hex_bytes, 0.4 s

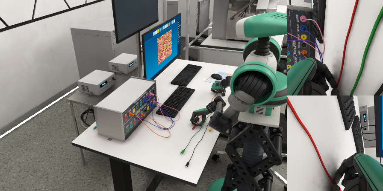R 525 1030 1868, 30 80 52, -87 0 50, 0, tips 18 38 107, 19 53 108, 6 44 74, -10 40 66, -21 39 60. L 273 1029 1427, -41 73 -55, 79 0 -61, 0, tips 17 -38 107, 19 -54 108, 6 -43 74, -10 -40 66, -22 -39 60. Base. Camera 1031, -3 48 88, 100 6 0

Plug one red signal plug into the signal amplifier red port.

779802742800800800FFF8018258027FD7DD7F580080080080080080080080080075C808758800800800FFF8077DF7FC8108217F6800800800800800800800800800800800800
